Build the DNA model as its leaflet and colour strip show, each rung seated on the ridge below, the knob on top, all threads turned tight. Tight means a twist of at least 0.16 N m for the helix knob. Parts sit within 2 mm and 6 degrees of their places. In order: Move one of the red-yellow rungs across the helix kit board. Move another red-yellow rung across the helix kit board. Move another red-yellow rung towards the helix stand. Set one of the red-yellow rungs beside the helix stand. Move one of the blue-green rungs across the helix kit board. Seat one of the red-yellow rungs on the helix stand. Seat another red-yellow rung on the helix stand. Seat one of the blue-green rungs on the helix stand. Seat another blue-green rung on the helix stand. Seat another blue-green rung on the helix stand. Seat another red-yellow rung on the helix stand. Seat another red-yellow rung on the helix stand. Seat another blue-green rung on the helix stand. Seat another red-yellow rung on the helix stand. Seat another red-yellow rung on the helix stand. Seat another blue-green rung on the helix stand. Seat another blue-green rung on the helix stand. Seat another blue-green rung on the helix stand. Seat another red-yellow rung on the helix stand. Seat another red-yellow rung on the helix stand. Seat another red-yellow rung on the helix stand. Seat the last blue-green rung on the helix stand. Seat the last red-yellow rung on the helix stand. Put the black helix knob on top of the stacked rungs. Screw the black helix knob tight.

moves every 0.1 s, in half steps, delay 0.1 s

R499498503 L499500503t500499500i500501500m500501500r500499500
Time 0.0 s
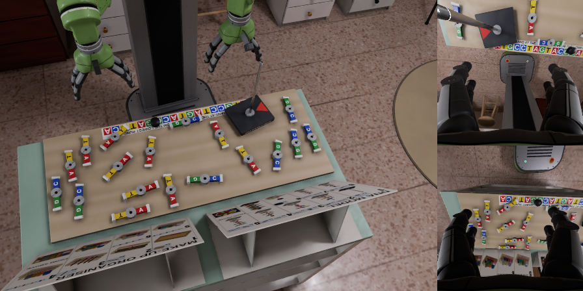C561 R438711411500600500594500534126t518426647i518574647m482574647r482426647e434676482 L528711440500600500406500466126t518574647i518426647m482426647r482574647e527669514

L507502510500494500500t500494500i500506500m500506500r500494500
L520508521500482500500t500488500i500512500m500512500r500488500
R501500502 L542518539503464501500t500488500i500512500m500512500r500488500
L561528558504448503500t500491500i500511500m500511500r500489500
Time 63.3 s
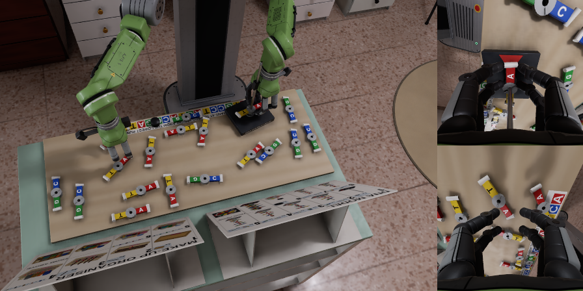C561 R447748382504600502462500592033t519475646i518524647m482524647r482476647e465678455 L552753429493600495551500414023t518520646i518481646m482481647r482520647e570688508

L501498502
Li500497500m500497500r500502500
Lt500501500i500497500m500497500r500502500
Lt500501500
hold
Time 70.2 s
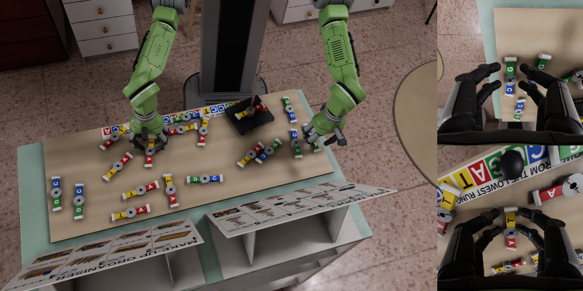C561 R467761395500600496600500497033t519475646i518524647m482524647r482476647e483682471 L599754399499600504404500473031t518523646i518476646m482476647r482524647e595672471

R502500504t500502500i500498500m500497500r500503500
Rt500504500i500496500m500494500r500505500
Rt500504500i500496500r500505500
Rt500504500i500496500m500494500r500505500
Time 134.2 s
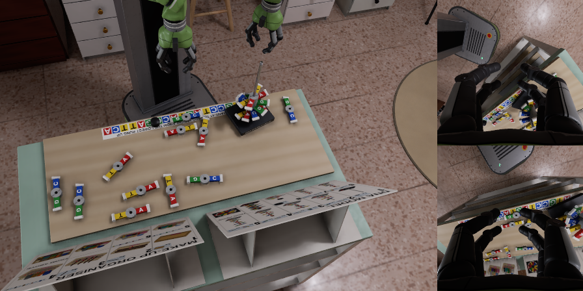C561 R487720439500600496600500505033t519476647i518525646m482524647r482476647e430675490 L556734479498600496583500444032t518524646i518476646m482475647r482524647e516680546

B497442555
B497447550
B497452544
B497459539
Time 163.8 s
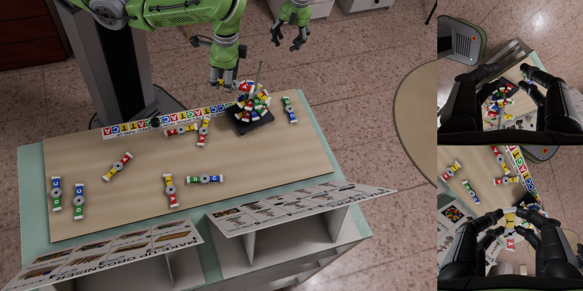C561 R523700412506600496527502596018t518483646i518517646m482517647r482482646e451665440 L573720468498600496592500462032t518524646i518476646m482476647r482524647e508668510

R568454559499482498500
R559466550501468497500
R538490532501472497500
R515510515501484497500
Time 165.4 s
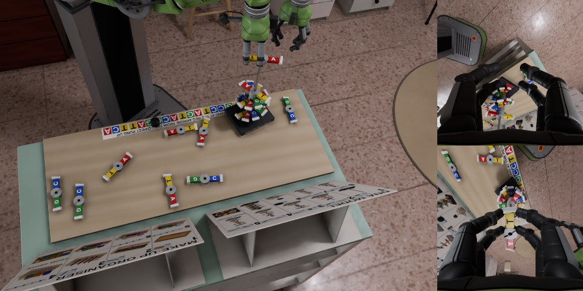C561 R540693426508600497509502600018t518483646i518517646m482517647r482482646e464659443 L573720468498600496592500462032t518524646i518476646m482476647r482524647e508668510

hold
R497500499
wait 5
R495498498
hold
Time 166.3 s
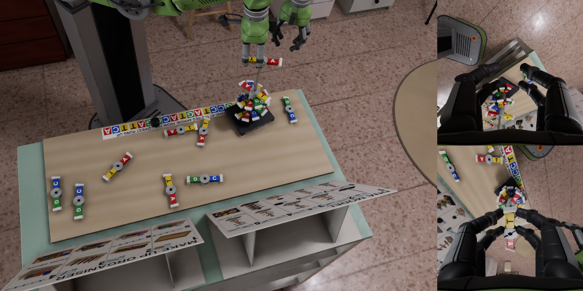C561 R540695426509600497510502600018t518483646i518517646m482517647r482482646e464660443 L573720468498600496592500462032t518524646i518476646m482476647r482524647e508668510

Ri499481492m499478491r499522491
Ri499481492m499478491r499522491
Ri499481492m499478491r499522491
R496502500i499481492m499478491r499522491
R496510500i499481492m499479491r499522491
R496522500i499481492m499479491r499522491
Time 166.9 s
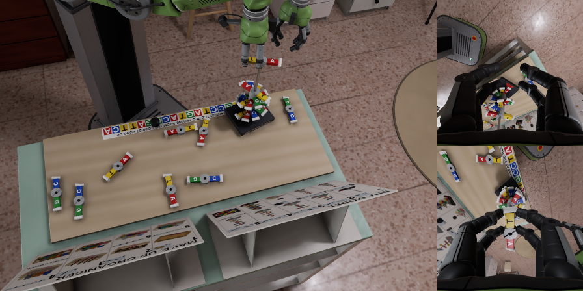C561 R540695426509600497510502600018t518483646i518517646m482517647r482482646e463660443 L573720468498600496592500462032t518524646i518476646m482476647r482524647e508668510

R496536500i499481492m499478491r499522491
R497554499i499481492m499478491r499522491e489518501 Le502502499
R497572499499500498500i499481492m499478491r499522491
R496584500i499481492m499478491r499522491
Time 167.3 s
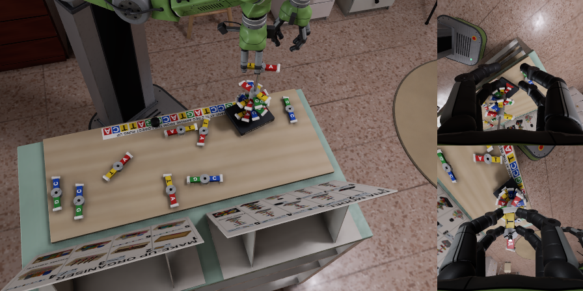C561 R540703426508600497510502600018t518483646i518517646m482517647r482482646e462664443 L573720468498600496592500462032t518524646i518476646m482476647r482524647e508668510

R496588500500500496500i499481492m499478491r499522491
R497574499i499481492m499478491r499522491
R496552500i499481492m499478491r499522491
R496530500t500507497i499490496m499489496r499511496
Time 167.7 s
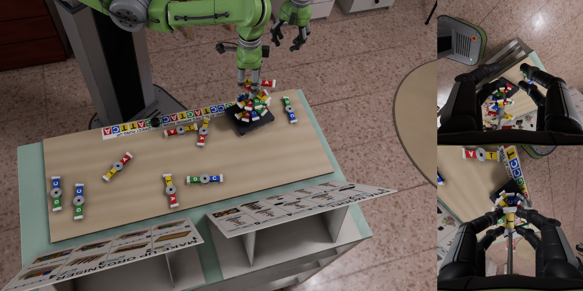C561 R540720426510599497510502600018t518483646i518517646m482517647r482482646e459671443 L573720468498600496592500462032t518524646i518476646m482476647r482524647e508668510

R496512500499500498500t500499500i500499500m500499500r500501500
Ri500501500m500501500r500499500
Rt500499500i500501500m500501500r500498500
Rt500499500i500502500m500502500r500498500
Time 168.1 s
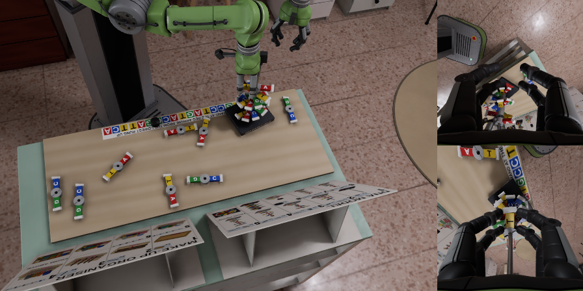C561 R540724426510599497510502600021t518481646i518519646m482519647r482481647e458673444 L573720468498600496592500462032t518524646i518476646m482476647r482524647e508668510

Rt500497500i500502500m500502500r500498500
Rt500496500i500504500m500504500r500497500
Rt500497500i500503500m500504500r500497500
Rt500498500i500503500
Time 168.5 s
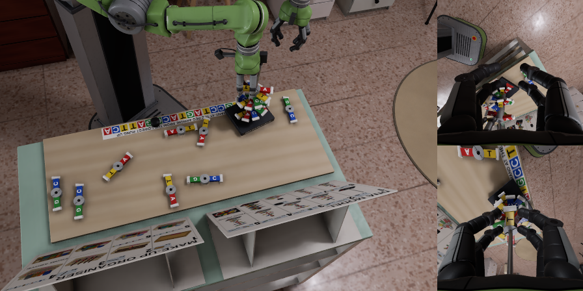C561 R540724426510599497510502600027t518478646i518521646m482522647r482478647e458673444 L573720468498600496592500462032t518524646i518476646m482476647r482524647e508668510

R498500501
Rt500499500
Rm500500499
hold
Rr500499500
hold
R491490500
R482476501
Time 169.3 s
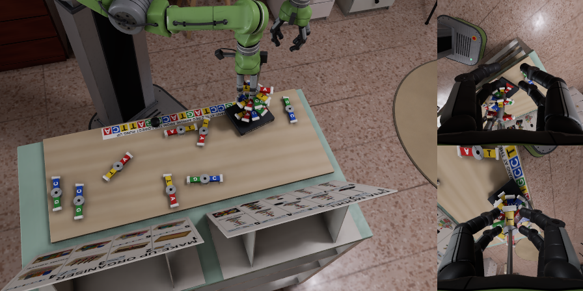C561 R540724426510599497510502600031t518476646i518524646m482524646r482476647e458673444 L573720468498600496592500462032t518524646i518476646m482476647r482524647e508668510

R465464490
R445460470501500502500
R435474447502502504500
R434506424502504504500
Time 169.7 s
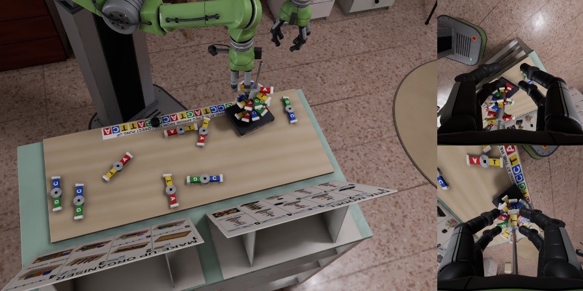C561 R533718423511599497510502600031t518476646i518524646m482524646r482476647e453673443 L573720468498600496592500462032t518524646i518476646m482476647r482524647e508668510

R437536413500508504500
R445550411500508504500
R452556415500508504500
R454560416501508502500
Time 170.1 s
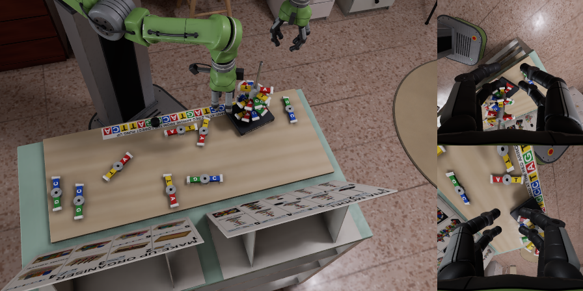C561 R521723406508600498514501599031t518476646i518524646m482524646r482476647e447676439 L573720468498600496592500462032t518524646i518476646m482476647r482524647e508668510

R455562417
R455564417498500501500
R457564416499494503500
R461564416499488503500
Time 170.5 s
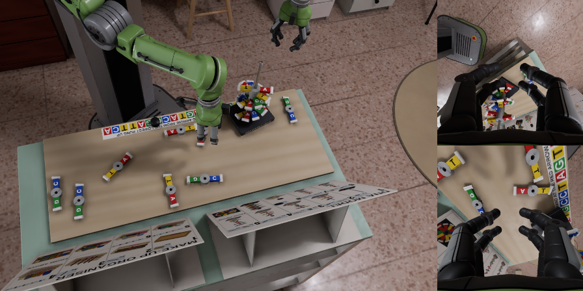C561 R512736388507600499517500599031t518476646i518524646m482524646r482476647e444679433 L573720468498600496592500462032t518524646i518476646m482476647r482524647e508668510

R465562419498480501500
R470558423498472501500
R476546438498472501500
R484528458498478501500
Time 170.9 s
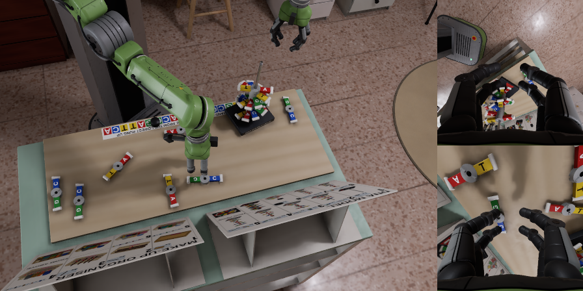C561 R505750371505600500503500600031t518476646i518524646m482524646r482476647e446678424 L573720468498600496592500462032t518524646i518476646m482476647r482524647e508668510

R491514480498486501500
R496506493
R499502498499498498500
R498500501499498498500
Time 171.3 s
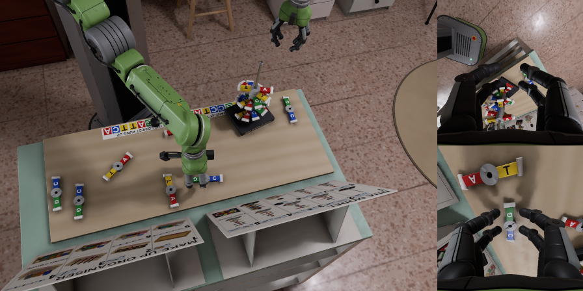C561 R503754365504600501492500600031t518476646i518524646m482524646r482476647e448677419 L573720468498600496592500462032t518524646i518476646m482476647r482524647e508668510

R498498501
hold
hold
hold
R498498501
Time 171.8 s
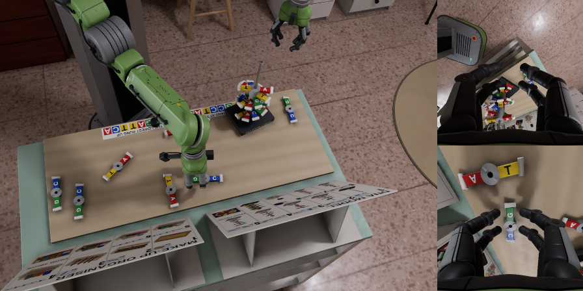C561 R503754365505600500491500600031t518476646i518524646m482524646r482476647e448677420 L573720468498600496592500462032t518524646i518476646m482476647r482524647e508668510

R499498503
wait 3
R498508501
R498516501
R499522503
R501524502
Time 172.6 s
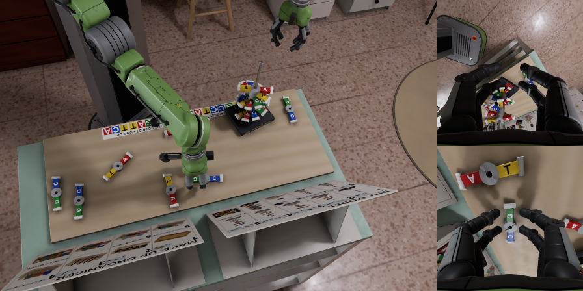C561 R503756365504600501491500600031t518476646i518524646m482524646r482476647e448677419 L573720468498600496592500462032t518524646i518476646m482476647r482524647e508668510

R498520501
R498514501
hold
hold
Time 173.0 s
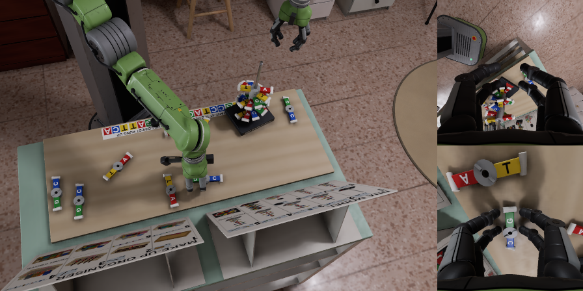C561 R503761365504600501491500600031t518476646i518524646m482524646r482476647e449678419 L573720468498600496592500462032t518524646i518476646m482476647r482524647e508668510

Rt500502501i500498501m500498501r500504500
Rt500504500i500496500m500496500r500506499
Rt500504500m500495500
R498500501t500505500i500495500m500495500r500505500
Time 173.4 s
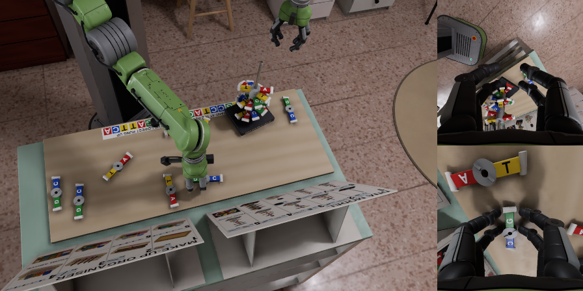C561 R504761365505600500491500600027t518479647i518522647m482522647r482479647e449678419 L573720468498600496592500462032t518524646i518476646m482476647r482524647e508668510

Rt500505500i500495500m500495500r500504500
Rm500499500r500501500
Rt500502499i500497499m500496499r500504499
Rt500507497i500489496m500488496r500512496
Rt500513495i500481492m500480492r500520492
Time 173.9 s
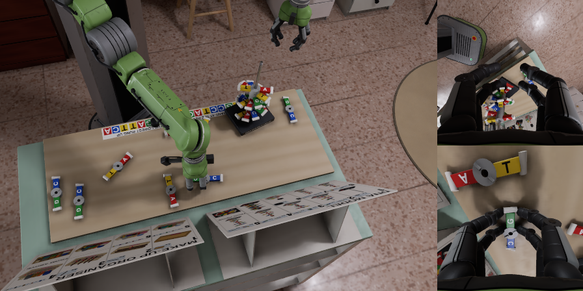C561 R504761365505600500491500600021t518482647i518519647m482519647r482481647e449678418 L573720468498600496592500462032t518524646i518476646m482476647r482524647e508668510

Rt500515494i500479491m500478490r500522490
Rt500514494r500521491
Rm500479491
Rm500480492
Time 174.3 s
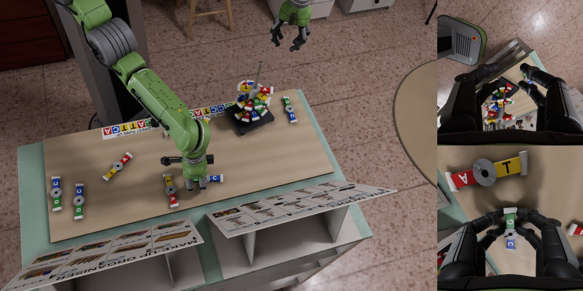C561 R504761365505600500491500600018t518484646i518518646m482517646r482483646e449678419 L573720468498600496592500462032t518524646i518476646m482476647r482524647e508668510

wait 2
R498478501
R498456501500498500500
R499432503499486498500
R504418512499472498500
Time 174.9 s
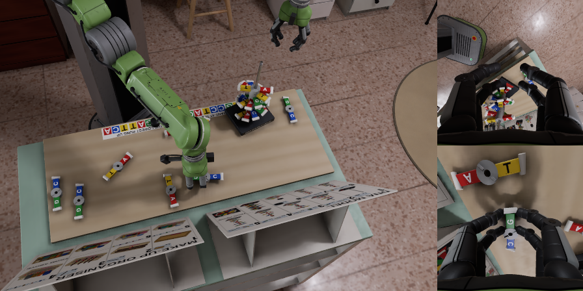C561 R504758365505600500491500600018t518484646i518518646m482517646r482483646e448678419 L573720468498600496592500462032t518524646i518476646m482476647r482524647e508668510

R523406526499460498500
R540404540499456498500
R551404548500456500500
R554404548500456500500
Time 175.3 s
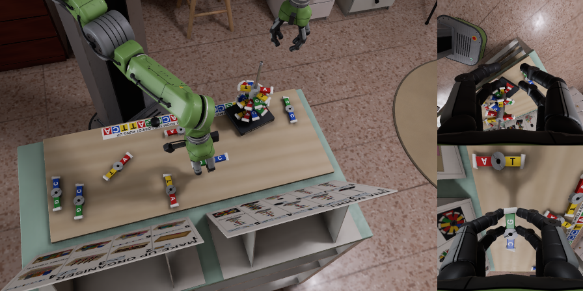C561 R508738370507600500467502594018t518484646i518518646m482517646r482483646e447675423 L573720468498600496592500462032t518524646i518476646m482476647r482524647e508668510

R554402550500456500500
R553404551503456501500
R553404551503456501500
R554404548502456499500
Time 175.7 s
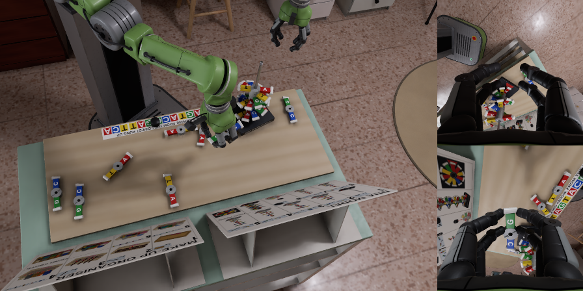C561 R519719380506600502439502579018t518484646i518518646m482517646r482483646e453667425 L573720468498600496592500462032t518524646i518476646m482476647r482524647e508668510

R552408554502460499500
R552410558502466499500
R551416568502478499500
R546426577501492497500
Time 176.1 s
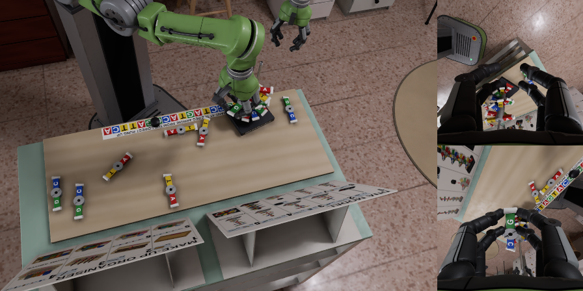C561 R530700391506600504419502559018t518484646i518518646m482517646r482483646e461656426 L573720468498600496592500462032t518524646i518476646m482476647r482524647e508668510

R539444593501514497500
R532462601501536497500
R518490597502554499500
R508510582502560499500
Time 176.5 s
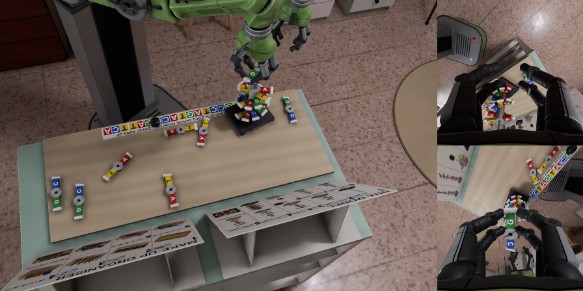C561 R539688410508600504424504565018t518484646i518518646m482517646r482483646e466651434 L573720468498600496592500462032t518524646i518476646m482476647r482524647e508668510

R499524553500544500500
R497526524500522500500
R496520505
R497508499
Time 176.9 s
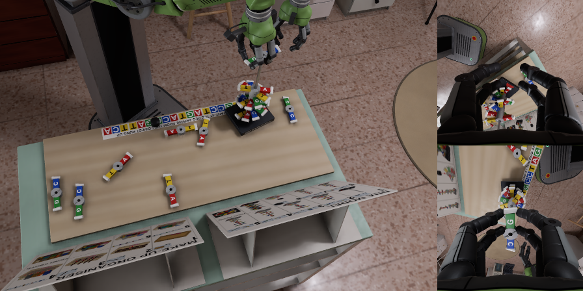C561 R541691422509600501448504585018t518484646i518518646m482517646r482483646e465657440 L573720468498600496592500462032t518524646i518476646m482476647r482524647e508668510

R497502499502500499500
hold
hold
hold
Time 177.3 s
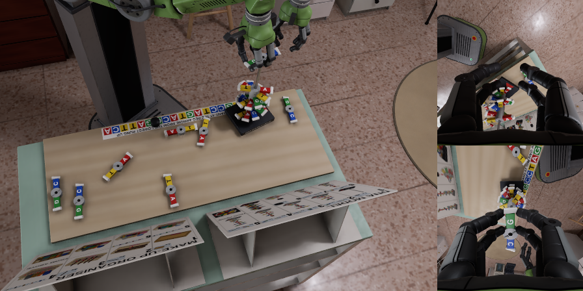C561 R541693422509600502449503586018t518484646i518518646m482517646r482483646e465658440 L573720468498600496592500462032t518524646i518476646m482476647r482524647e508668510

hold
hold
R495498498
hold
hold
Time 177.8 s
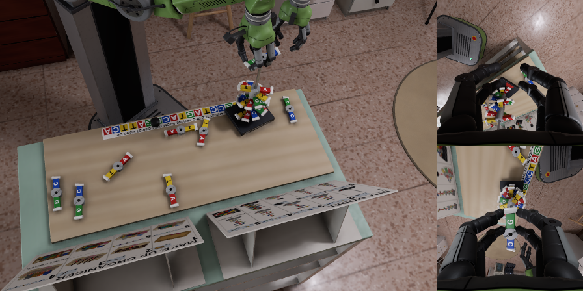C561 R541693422509600502449503586018t518484646i518518646m482517646r482483646e465658440 L573720468498600496592500462032t518524646i518476646m482476647r482524647e508668510

hold
R496504502499500498500
R498508501
R497510499
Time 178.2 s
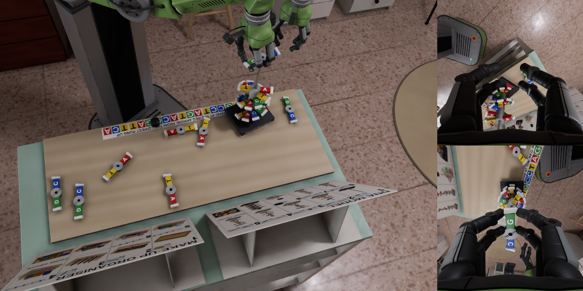C561 R540693422510600501449504586018t518484646i518518646m482517646r482483646e465659440 L573720468498600496592500462032t518524646i518476646m482476647r482524647e508668510

R497510499
R496508500
hold
hold
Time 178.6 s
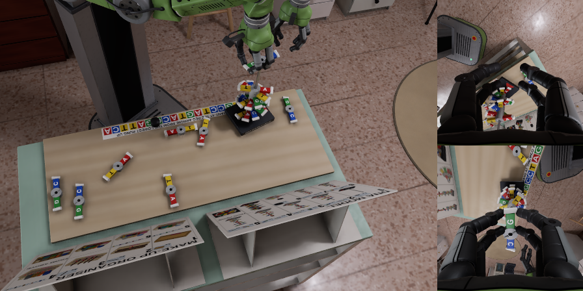C561 R540695422510600501449504586018t518484646i518518646m482517646r482483646e464660440 L573720468498600496592500462032t518524646i518476646m482476647r482524647e508668510

R496504500
R496512500
R496524500
R496536500
R498556501
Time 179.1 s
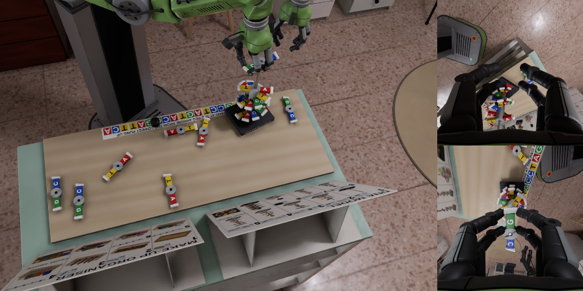C561 R540698422510599501449504586018t518484646i518518646m482517646r482483646e464662440 L573720468498600496592500462032t518524646i518476646m482476647r482524647e508668510

R498572501498500501500
R498578501496500502500
R496574502497500504500
R496556502i499480492m499481493r499521491
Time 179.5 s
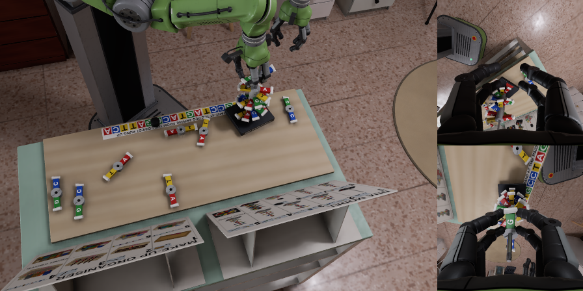C561 R541712422508600500449504586018t518484646i518518646m482517646r482483646e463669441 L573720468498600496592500462032t518524646i518476646m482476647r482524647e508668510

R498536501t501510496i499485494m499485495r499516493
R496516500t500503499i500495499m500495499r500506499
Rt500499500i500501500m500501500r500499500
Rt500499500i500501500r500499500
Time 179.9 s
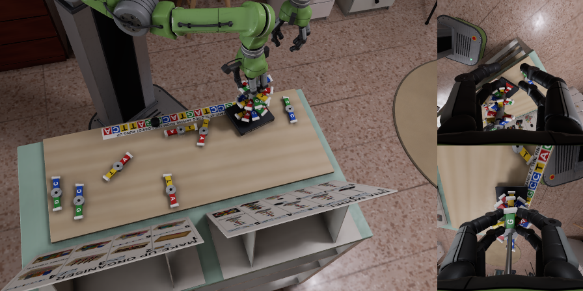C561 R541721422507600500449504586019t518483646i518518646m482518646r482483646e462672441 L573720468498600496592500462032t518524646i518476646m482476647r482524647e508668510

R498498501t500499500i500502500m500502500r500499500
Rt500498500i500502500m500502500r500499500
Rt500496500i500504500m500504500r500496500
Rr500496499
